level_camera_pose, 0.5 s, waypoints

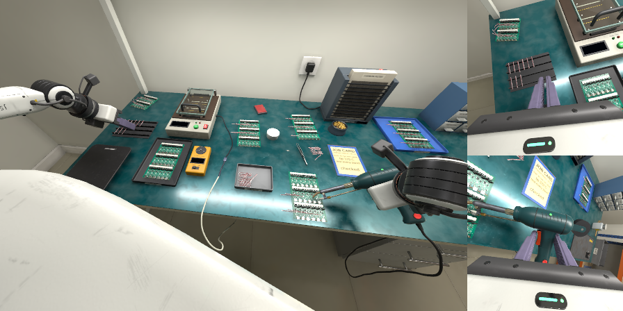R 422 400 212, 54 76 35, 80 -60 7, 46. L -414 440 524, 13 84 53, 97 -1 -23, 7. Base. Head 27 50. Camera 519, 0 76 64, 100 0 0
R605600303554576535580440507046 L396610381513584553597499477007 B500500500 E500500

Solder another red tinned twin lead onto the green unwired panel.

R605600303554576535580440507043 L377618389506582557600500490008 E499500
